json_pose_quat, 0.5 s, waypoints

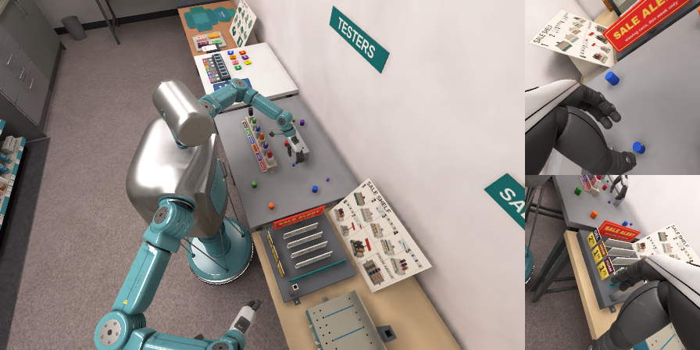R 280 -484 188, 0 0 -100, 50 86 0, 96, tips 15 -12 123, 24 105 124, 4 106 125. L 478 293 67, 3 -4 -100, -65 76 -5, 45, tips 15 -17 124, 24 -76 126, 6 -77 125. Base. Camera 355 -535 1114, -4 56 -83, 100 4 -2
{"right": {"position": [0.280, -0.484, 0.188], "rotation": [0.000, 0.262, 0.965, -0.001], "gripper": 0.096, "thumb": [0.015, -0.012, 0.123], "index": [0.024, 0.105, 0.124], "middle": [0.004, 0.106, 0.125]}, "left": {"position": [0.478, 0.293, 0.067], "rotation": [0.005, -0.346, 0.938, -0.025], "gripper": 0.045, "thumb": [0.015, -0.017, 0.124], "index": [0.024, -0.076, 0.126], "middle": [0.006, -0.077, 0.125]}, "base": [0.000, 0.000, 0.000]}

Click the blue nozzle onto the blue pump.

{"right": {"position": [0.281, -0.484, 0.188], "rotation": [0.000, 0.262, 0.965, 0.000], "index": [0.023, 0.106, 0.124]}, "left": {"position": [0.478, 0.293, 0.055], "rotation": [0.008, -0.346, 0.938, -0.024], "gripper": 0.037, "thumb": [0.015, -0.022, 0.124], "index": [0.024, -0.073, 0.126], "middle": [0.006, -0.073, 0.125]}, "base": [-0.001, 0.000, 0.000]}
